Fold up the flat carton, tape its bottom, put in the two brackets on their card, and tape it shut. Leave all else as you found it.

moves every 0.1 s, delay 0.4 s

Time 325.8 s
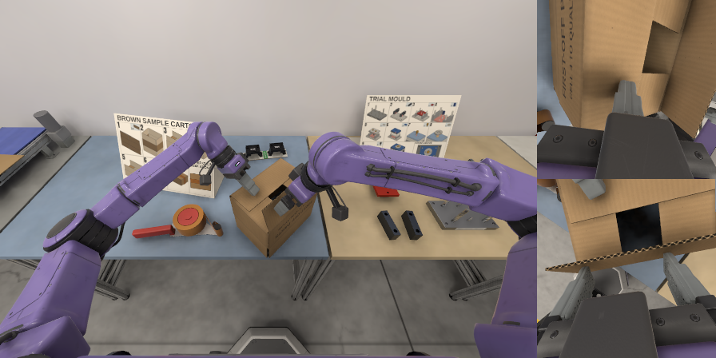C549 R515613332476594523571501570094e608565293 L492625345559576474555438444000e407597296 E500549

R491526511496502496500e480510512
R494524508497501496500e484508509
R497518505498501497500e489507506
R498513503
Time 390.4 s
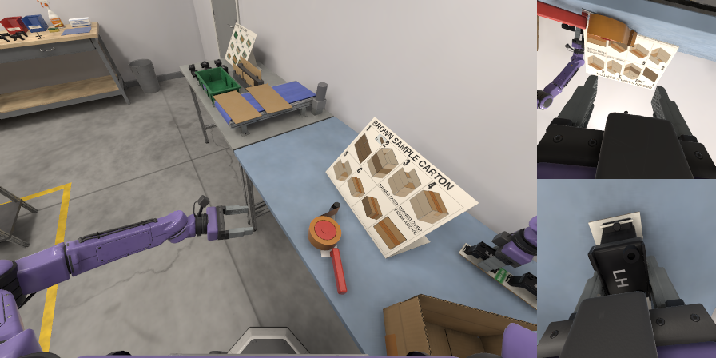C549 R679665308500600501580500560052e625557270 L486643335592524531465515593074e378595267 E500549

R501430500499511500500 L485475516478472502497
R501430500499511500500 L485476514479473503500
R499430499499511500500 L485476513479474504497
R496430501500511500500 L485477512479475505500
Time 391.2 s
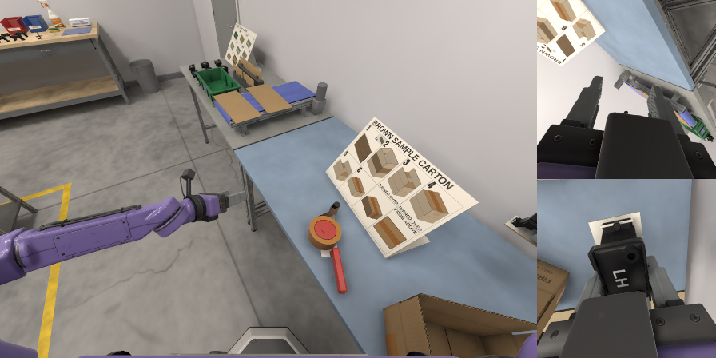C549 R679617308500600500591499542052e613531265 L476625346555553565417547531062e376578268 E500549

R440481521499511501500 L485476509473474504497
R435492522499511501500 L485475508470472503500
R434497523499511501500e454481510 L486474507466470501497
R433499523500511501500 L488474505462467499500
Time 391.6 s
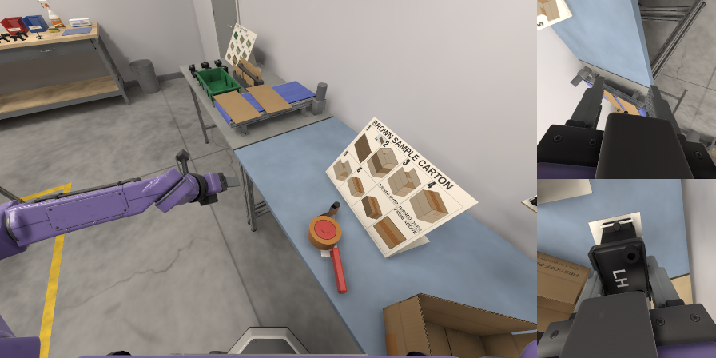C549 R668599312501600501596499529052e603520264 L470618350532573560411545493056e380570275 E500549

R433500523500511500500 L490475503461467497500
R433500523500511500500 L494481501471476497500
R433500523499510500500
R433499522499511501500 L499496500495496499500
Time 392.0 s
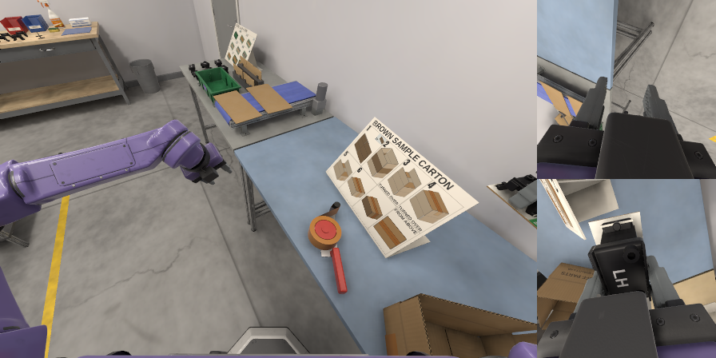C549 R646597319500600500599500516052e588513266 L465609352514593535421532447050e389561284 E500549

R432500522499511501500
R433500522500511501500e458501505
R433500523500510501500
R433501523500511501500
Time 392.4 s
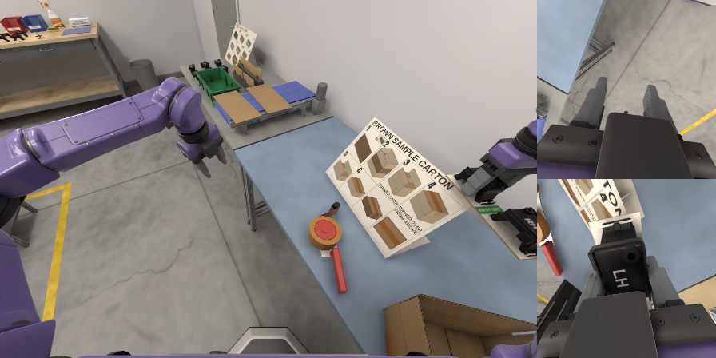C549 R624597327501600500600499503052e573510268 L464605352511599513435517426050e395557289 E500549

R433501523499511501500
R433501522499511500500
R433501522499511500500e476504502
R432501522500510501500e488502500
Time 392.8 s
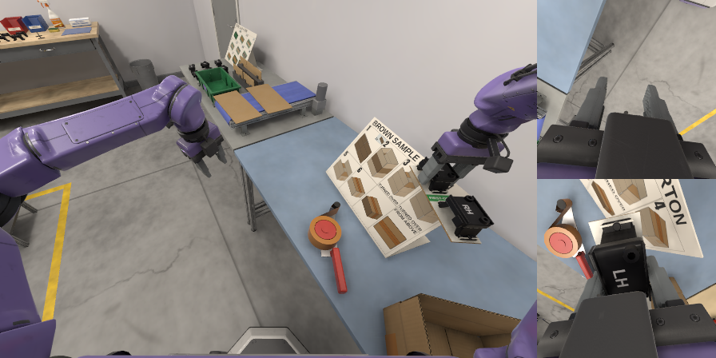C549 R601597335500600501599500489052e559511269 L464604352511599513436517425050e395557289 E500549

R432500523500511501500e498501501
R433500523500511501500e503502504
R433500523500511501500e505504509
R433500523500511501500e503507513
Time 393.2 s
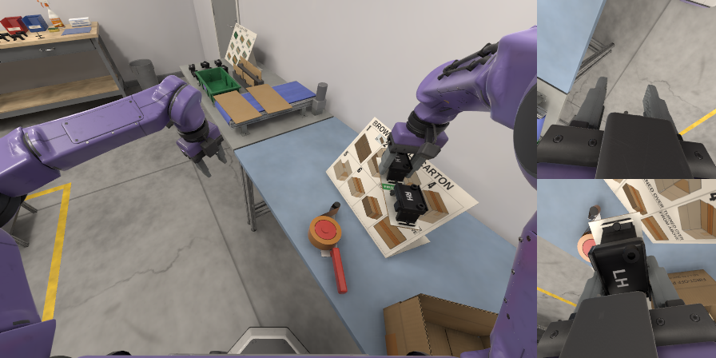C549 R579597343501600500597499476052e550512270 L464605352511598513436517426050e395557289 E500549

R432500523500511501500e499510516
R432500523500511501500e498514520
R432500523501511501500e494517522
R433501522501511501500e494521525
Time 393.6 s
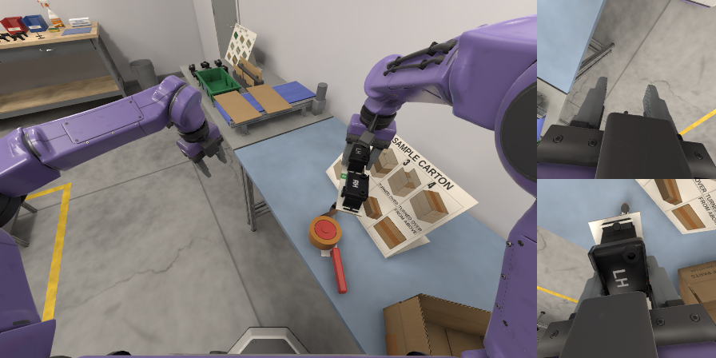C549 R556597351501600500593499463052e550514272 L464605352511598513436517426050e395557289 E500549

R434503522500511501500e493526528
R437511521500511501500e492532531
R443523519500511501500e490536531
R459541514500511501500e492534527
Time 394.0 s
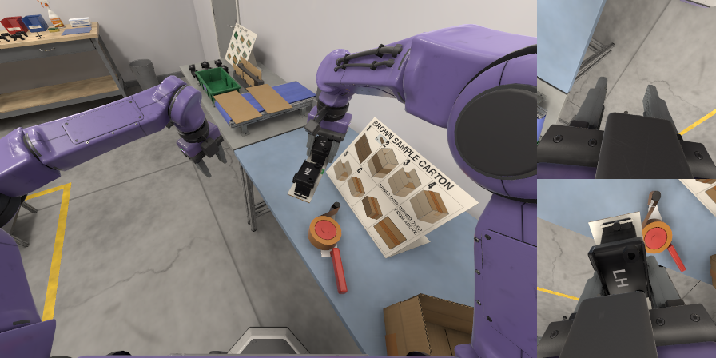C549 R533597359501600500587499451052e548519279 L464605352511598513436517426050e395557289 E500549

R477551508501510501500e499528522
R490541503501507501500e503518514
R497522500e504508507
hold
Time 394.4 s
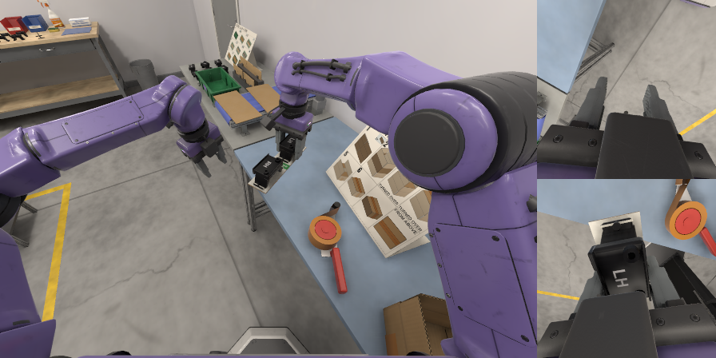C549 R514604365501600499580499440052e545531290 L464605352511598513436517426050e395557289 E500549

hold
hold
hold
hold
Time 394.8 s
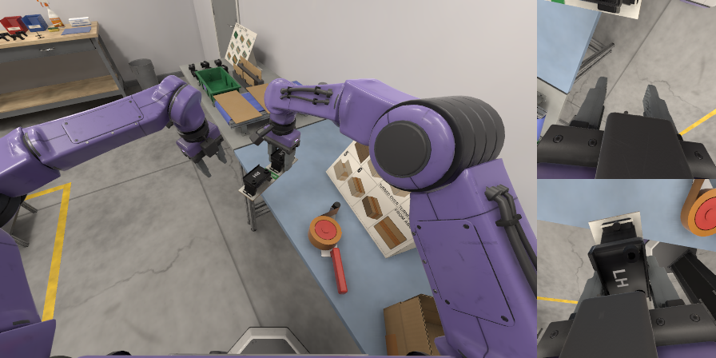C549 R511615366500600500576500435052e545535293 L464604352511598513436517426050e395557289 E500549

hold
B499500496
R500500499 B497500488
B495500477
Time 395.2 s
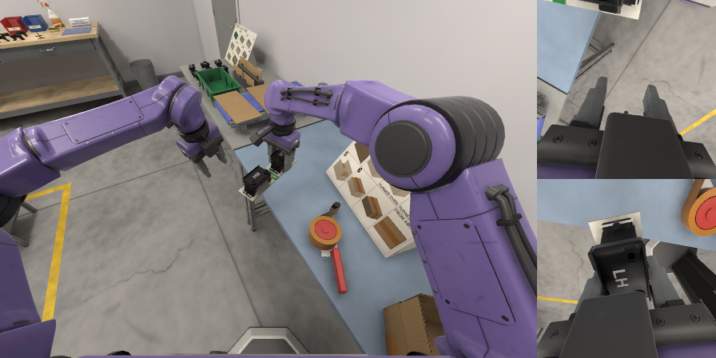C549 R511615366500600500576500435052e546535293 L464605352511598513436517426050e395557289 E500549

R502499499 L502499499 B493500468
R503499499 B491500460
B489500453
L502500499 B487501445
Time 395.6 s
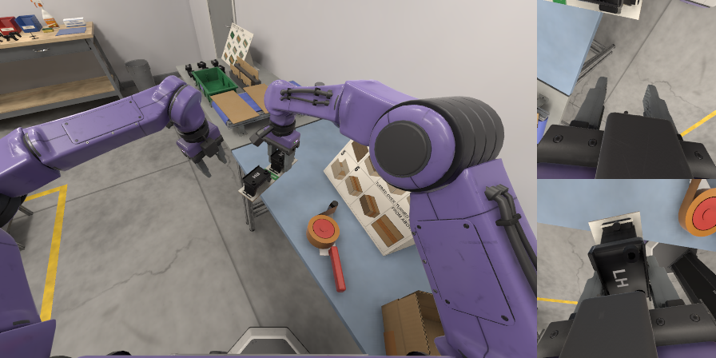C549 R512615366500600500576500435052e546535293 L464605352511598513436517426050e396557289 E500549

R501499499 B485501439
B484501433
L501499499 B483501429
B482501424
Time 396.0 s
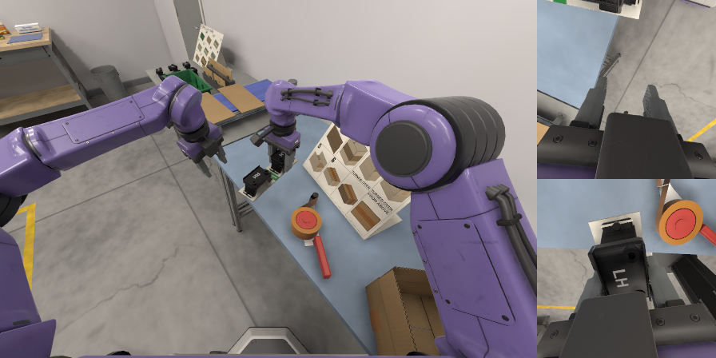C549 R512615366500600500576500435052e546535293 L464605352511598513436517426050e395557289 E500549

R501499499499501500500 B482501421
B481502419
B481502418
R500499498500500500500 L501499499 B481502419
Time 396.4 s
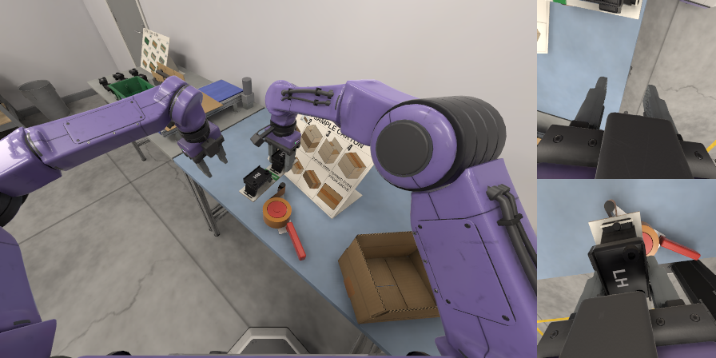C549 R512615366500600500576500435052e546535293 L464605352511599513436517426050e395557289 E500549

B481502420
B481502422
B482501425
L499500499 B483501430
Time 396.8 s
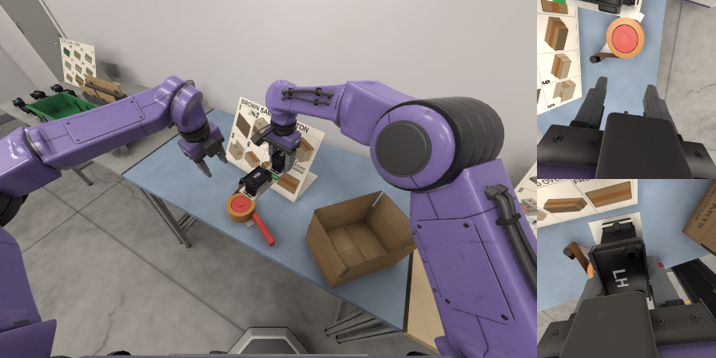C549 R512615366500600500575500434052e545535293 L464605352511599513436517426050e395557289 E500549

R499499500 B484501434
B486501439
B487501445
L499500500 B489501453
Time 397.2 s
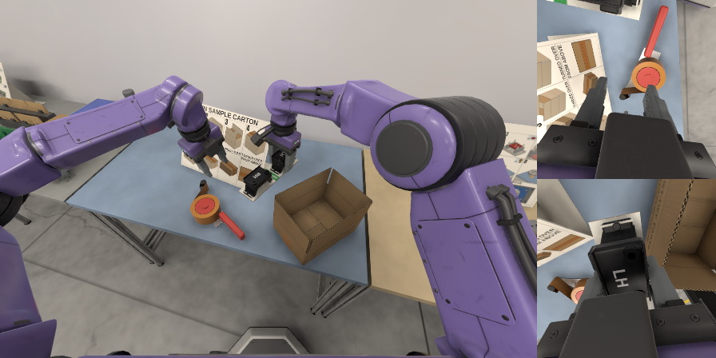C549 R512615366500600500576500434052e545535293 L464605352511599513436517426050e395557289 E500549

B491501461
R498499500 B493501470
L498500500 B495501479
B497500488
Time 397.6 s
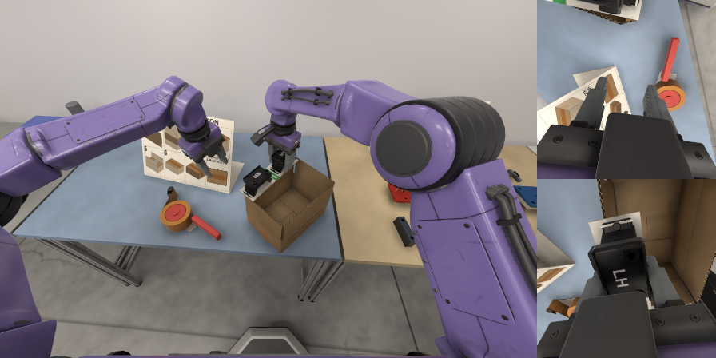C549 R512615366500600500576500434052e545535293 L464605352511599513435517426050e395557289 E500549

R498500500 L498500500
hold
hold
hold
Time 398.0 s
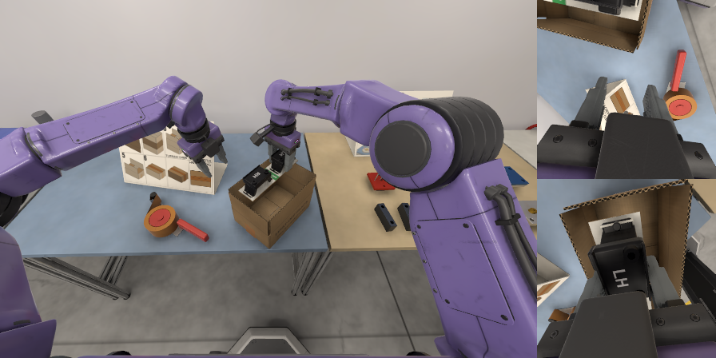C549 R512615366500600500576500434052e545535293 L464605352511598513436517426050e395557289 E500549

R500499499
hold
hold
hold
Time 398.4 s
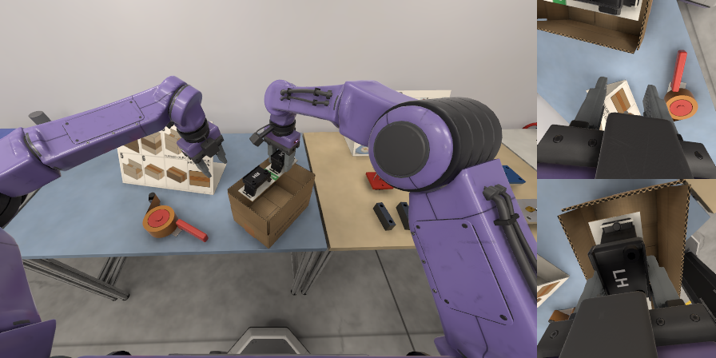C549 R512615366500600500576500434052e545535293 L464605352511598513436517426050e395557289 E500549

R504514501
R508529502
R509542502501501500500
R506546502
R502548500
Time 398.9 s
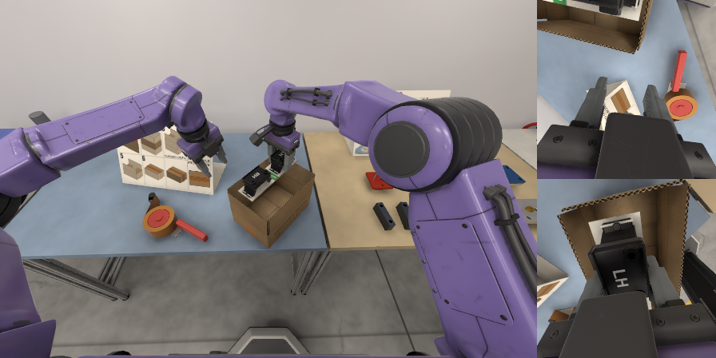C549 R511615366500600500576500434052e545535293 L464605352511598513436517426050e395557289 E500549

R500548499
R500548499
R500548500e504529514
R500549500
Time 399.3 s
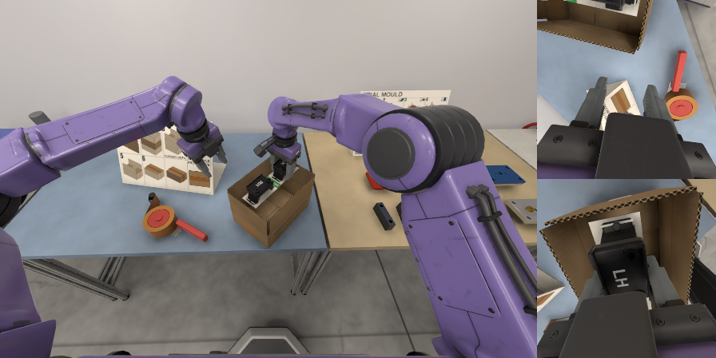C549 R514629367500600500575500434052e544541297 L464605352511598513436517426050e395557289 E500549

R500549501500500501500
R500549500
R500546500
R500537500
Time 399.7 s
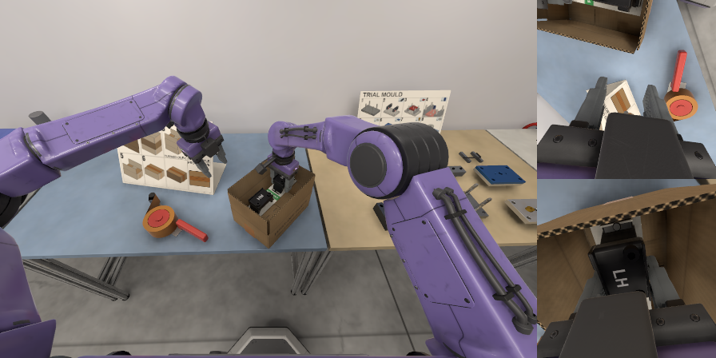C549 R514646367501600500575500434052e545551301 L464605352511598513436517426050e395557289 E500549

R500526500501499500523
R500514500
R500506499500500500500
hold
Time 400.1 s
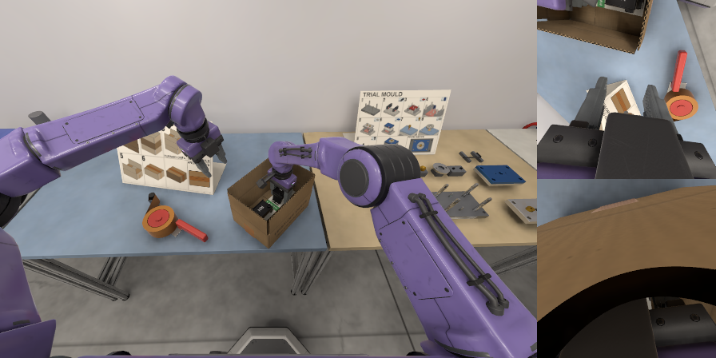C549 R514663367500600500575500434052e544562304 L464605352511598513436517426050e395557289 E500549

hold
hold
R500477500
R500454500
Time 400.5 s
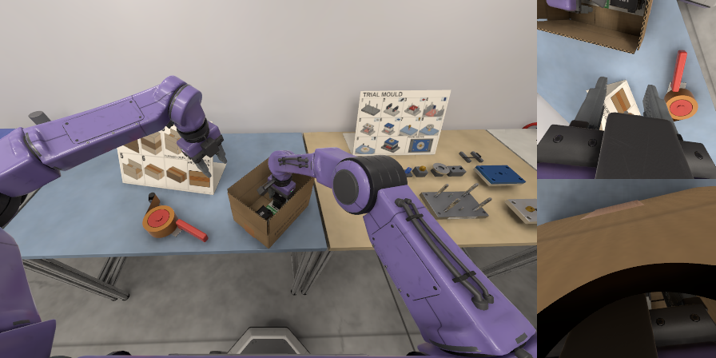C549 R514668367500600501575500434075e543565304 L464604352511598513436517426050e395557289 E500549

R500435500
R500431498
R500430499
R500431499e510462487
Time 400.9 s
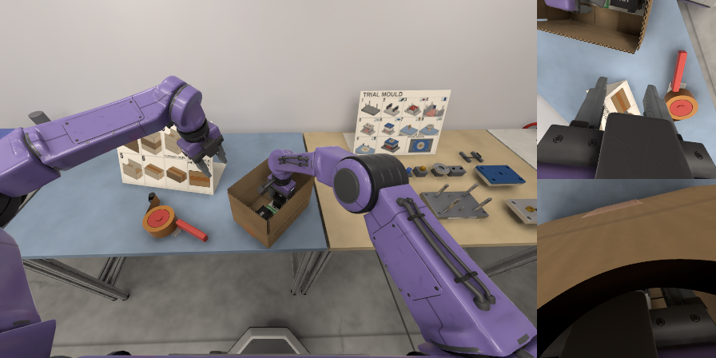C549 R514662367500600501575500434075e544560303 L464605352511598513436517426050e395557289 E500549

R500431500
R500435498499498500500
R501454493500486501500
R502476486501473501500
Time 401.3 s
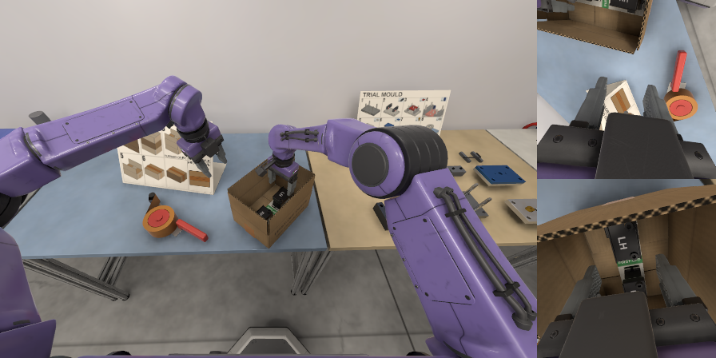C549 R514638367500600501575501434075e546545299 L464605352511598513436517426050e395557289 E500549

R503492481502464502500
R503498480503461501497 L503501501499500500506
R503499480503460501500 L519510508496500500500
R502500480503460501500 L537520516493501500505
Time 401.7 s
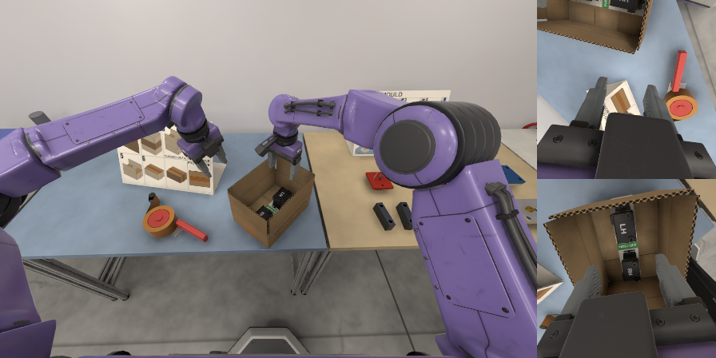C549 R514622365499600502583502445075e550535295 L464605352511598513436517426050e395557289 E500549

R503500480503460501500e527490494 L550527522491501501500
R504501481504460501500e528492495 L556530525490501501506
R504500481504460501500e528494495 L556532525490501501500
R503501480505460500500e526496496 L553535522490501500503
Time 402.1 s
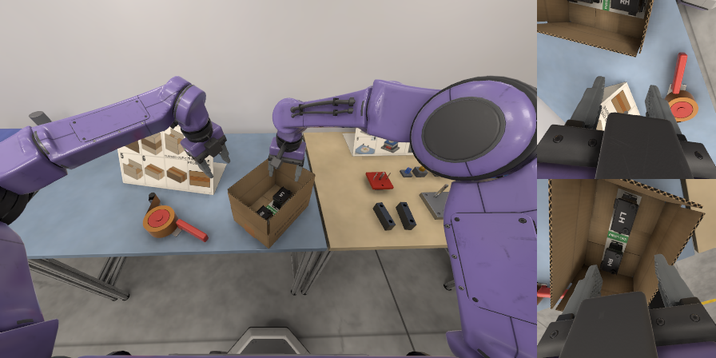C549 R515621358496600505599504489072e557529292 L469607355511599509435514425061e401558294 E500549

R501505484505461500500 L542543517492501500500
R500511489505462499500 L530548512494501500500
R499524495504467499500 L516538507
R501532497504475499500 L505522505
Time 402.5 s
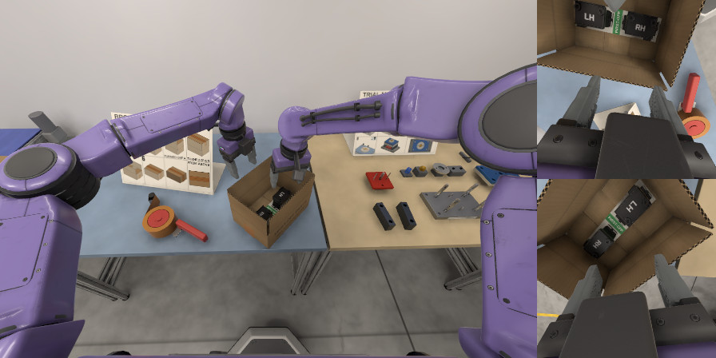C549 R516621351493599507593504537072e566526289 L487618363510599496434504425070e423562304 E500549

R509528491502485500500 L492508511
R519516482 L481503517
R525508477 L475503522
R526502478 L475501520
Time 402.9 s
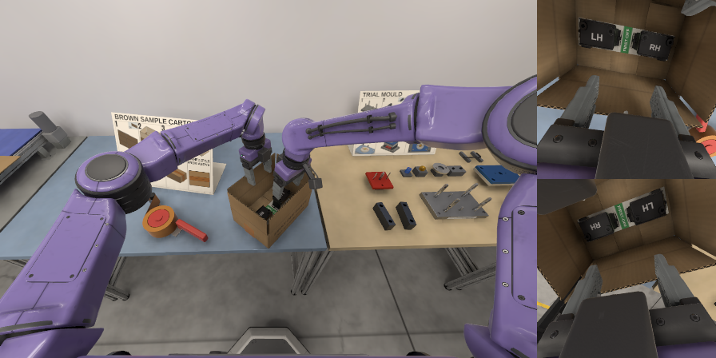C549 R516628348490599509570500571072e571530292 L495631366510599490434499425070e436569307 E500549

R520485492e519491487 L480484508
R514467509499500499492e516493489 L485466493501500500494
R510465529498500497500e506503501 L487462475504500500500
R509475542497500495486 L487471460508499500494
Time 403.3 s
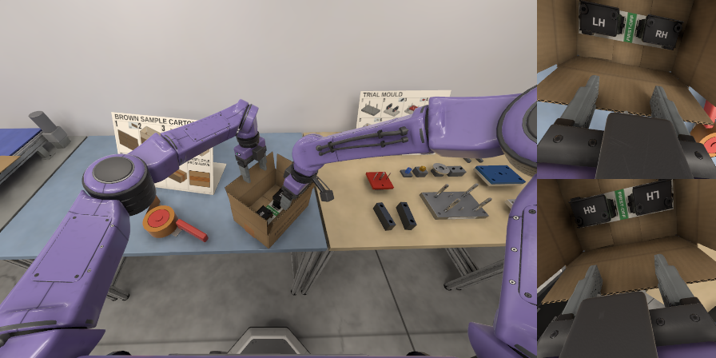C549 R523632343489599510566500575072e577528290 L489632372510599490433500425070e437571308 E500549

R509486551496500494500 L486484449510499500500
R509493554495500494494 L485493444511499499494
R509498554495500495500 L485501442510500499500
R509506551496500495500 L486510444510500499500
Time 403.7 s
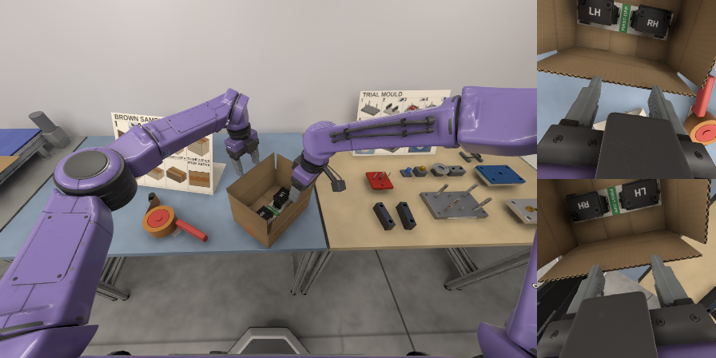C549 R527622349491599508566500575058e580528289 L484622366510599495434503425058e424564305 E500549

R508522538497500496500 L492526458507500500500
R504535522 L498538475505500500493
R496530504 L507531495
R489516491501500499497 L513515509501500499490
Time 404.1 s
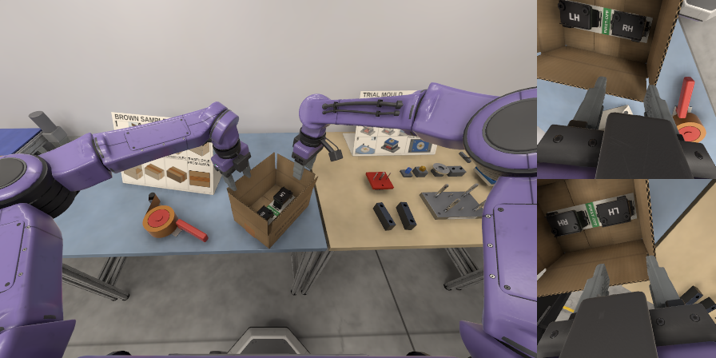C549 R531621368498600502566500575052e572539298 L479621348511599509434514426052e403563296 E500549

R484504483e499491496 L515503514505500495500
R482501479500500500510 L513500513509500491500
R481502478497500502508 L512501512513500489500
R479504477495500505528 L512503514514500488500
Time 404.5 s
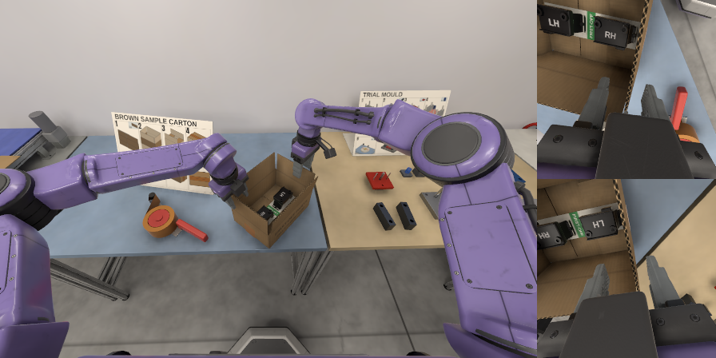C549 R530630372500600500566500575052e567546301 L480631343511599513435517426035e401567295 E500549

R478506476491500507500 L514506515515500487500
R477508475489500510524 L514509515514500487500
R478510476487500511500 L513512514515500486500
R480512478487500512500 L511514512514500487500
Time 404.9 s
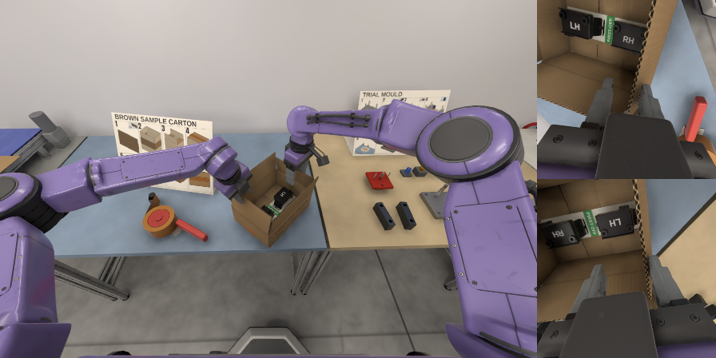C549 R524631365499600499566502575070e567544301 L484631348522594525437533429036e399570295 E500549

R484514482487500512500 L509516509511501490500
R488515487489500510500 L508517508507501493500
R492518491496500503500 L507518506504500496500
R494520493504500496500 L506518505
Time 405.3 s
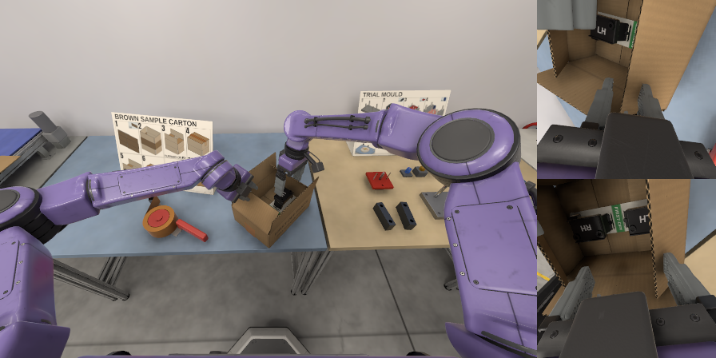C549 R517634357488598486565519574094e569546302 L488635353535584541444554437035e395577292 E500549

R495522495511500490500 L504513503
R497522496514500488500
R498522497514500488500 L501504500
R500522498513500489500
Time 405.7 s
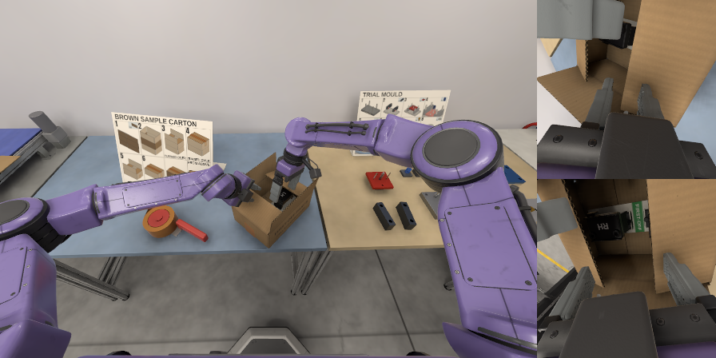C549 R514639353483597480564526572094e569550303 L490640355540579546448561441035e395582291 E500549

R500517499
R501510500504500496500
Re500502501
Le499502499
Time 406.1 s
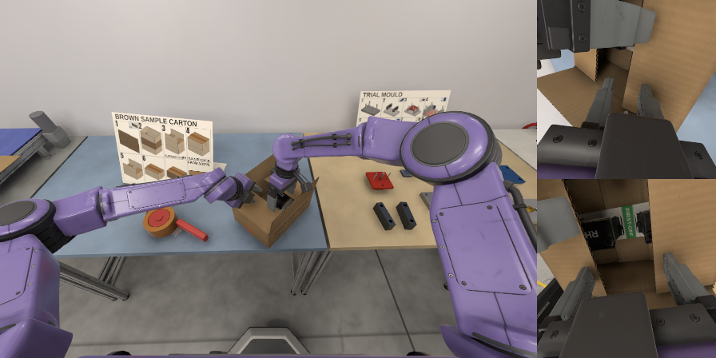C549 R513646352497600497566504575094e561545302 L491642356541579546448561441035e396583292 E500549

hold
hold
hold
L496482495497497498497
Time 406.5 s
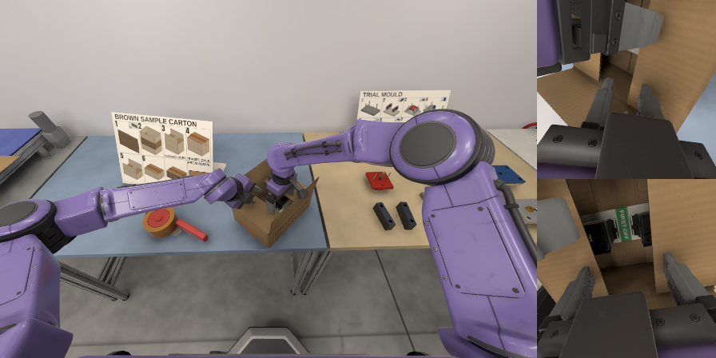C549 R513648352500600501566499575094e559545301 L491642356541579546448562441035e396583292 E500549

L492466491492492496493
L490459489485484493500
L491464489479477490495
L491469493475472489500
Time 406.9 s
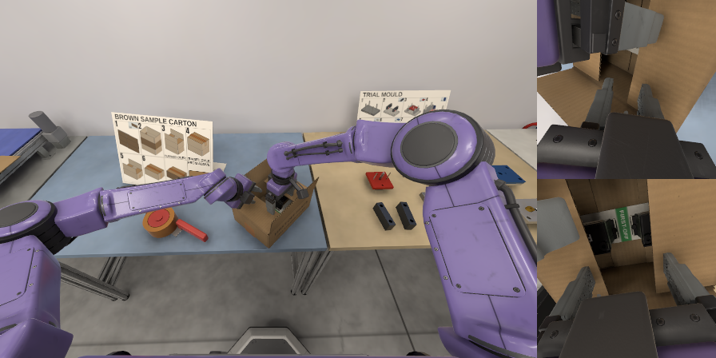C549 R513648352500600501566499575094e559545301 L491641355541579546449561440035e395583291 E500549

L489472498474469489494
L487478506474468490500
L485483514474468491495
L484490520474468492500
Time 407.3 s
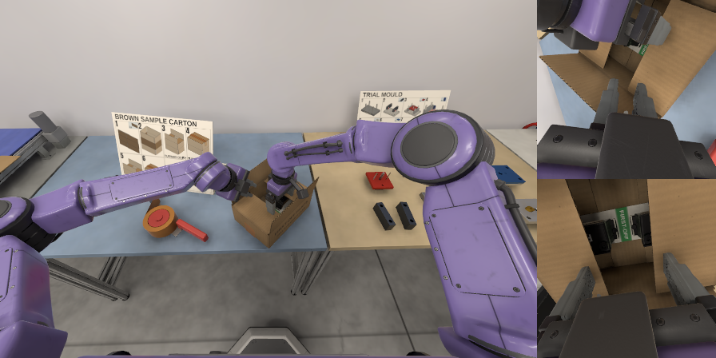C549 R513648352500600501566499575094e560545302 L487628352539584538472551419023e393578290 E500549

L484495524474467493496
L485498525475466495500
L485500526476466497500
L485503525476466498500
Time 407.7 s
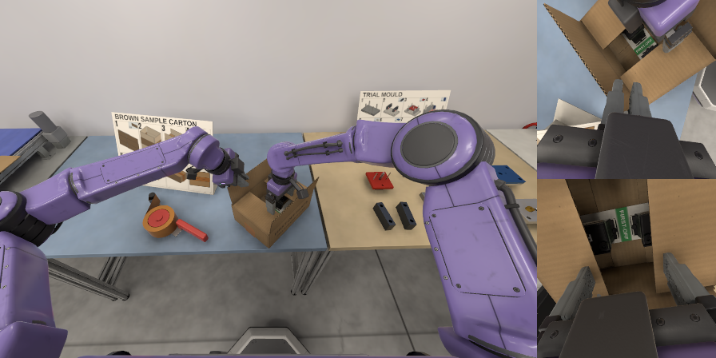C549 R513648352500600501566499575094e559545302 L482621356537589526511524403012e394575291 E500549

L487509523477467499494
L493524515482473500500
L501535504487480500500
L509528493493489500500
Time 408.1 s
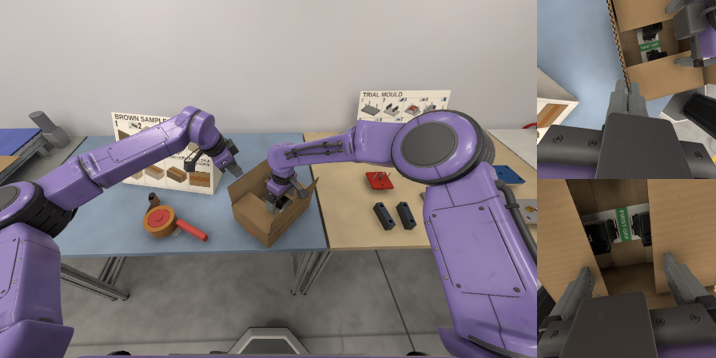C549 R513648352500600501566499575094e559545302 L477621364533593513550494414006e401574296 E500549

L516512486496495499500
L521500481495499495500
L523499479492500491500e500513499
L524504478489500488500
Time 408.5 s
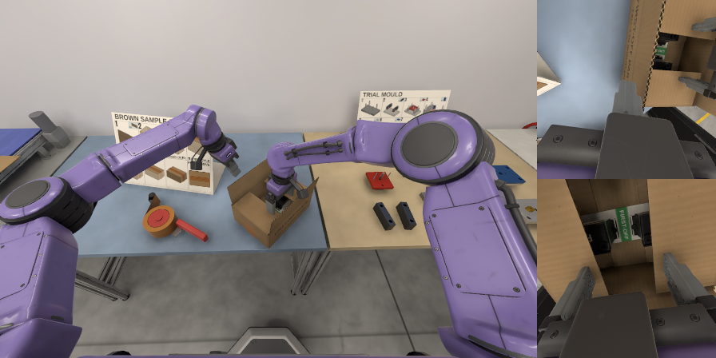C549 R513648352500600500566500575094e559545301 L476630367532595504571479433000e406577299 E500549

R500502501500500500500 L524510479488500487500
R500502501 L523517480488500487500
L521522483488500486500
L517525486487500486500
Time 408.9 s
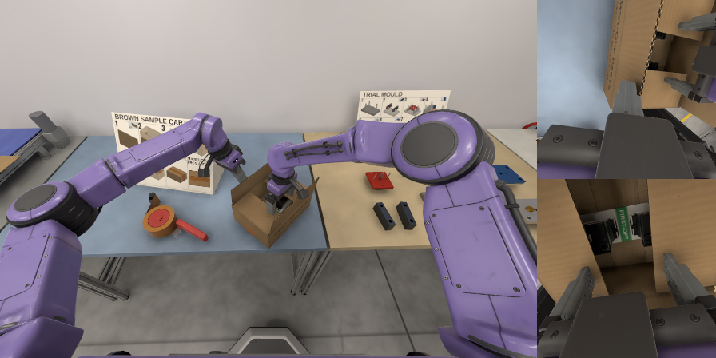C549 R513648352500600500566500575094e560545302 L483631360539592497570468436000e406581299 E500549

L512526490488500487500
L507526494491500491500
R499499501 L504526497
R499480500 L502524499
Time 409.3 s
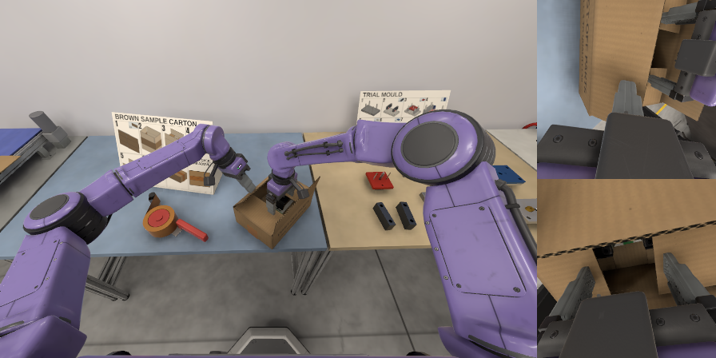C549 R513648352500600501566499575094e559545302 L490636354553583484563448442000e407588299 E500549

R499459500 L499520501500500500500
R499441502503500503500 L498514502
R500437500505500506500
R508444489508501509500
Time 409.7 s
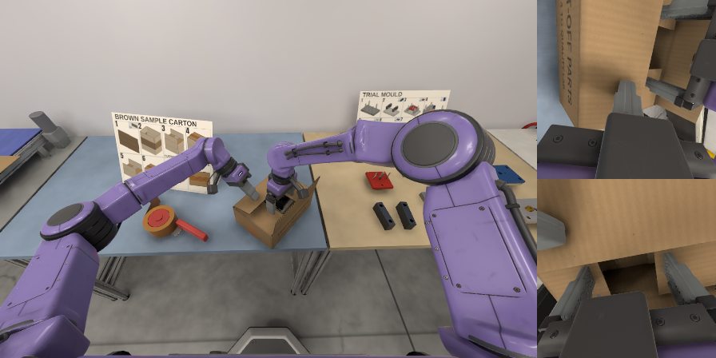C549 R513646352500600500566500575094e559544301 L492643352560576477558438447000e409594298 E500549

R519457475509501511500e547460464
R528475462510501512500e555464458
R532490455511500513500e556471455
R531506454511500513500e547478458
